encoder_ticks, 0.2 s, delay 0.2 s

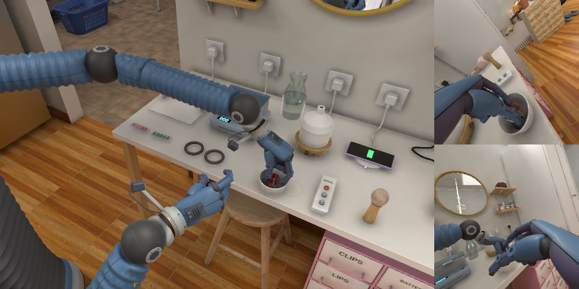R joints 37 28 -11 117 38 -41 62, 810 -181 165, 48 82 -30, 84 -35 41, 29, tips 15 10 144, 15 72 142, 6 36 78, -9 32 70. L joints 98 9 -89 55 83 -48 10, 1009 -118 34, 3 -8 -100, -78 62 -7, 20, tips 17 -14 145, 15 -62 143, 7 -37 67, -9 -36 57. Torso joints 203. Camera 678 -712 750, 19 72 -66, 97 -25 0
2464,2367,1923,3376,2484,1577,2753,29,15,10,144,15,72,142,6,36,78,-9,32,70,3161,2148,1035,2670,2991,1507,2163,20,17,-14,145,15,-62,143,7,-37,67,-9,-36,57,203

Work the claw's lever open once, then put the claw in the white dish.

2464,2367,1923,3377,2484,1577,2753,28,15,10,144,15,72,142,7,36,78,-9,32,70,3170,2150,1043,2674,2993,1495,2163,22,16,-13,145,15,-63,143,6,-37,68,-9,-36,58,203
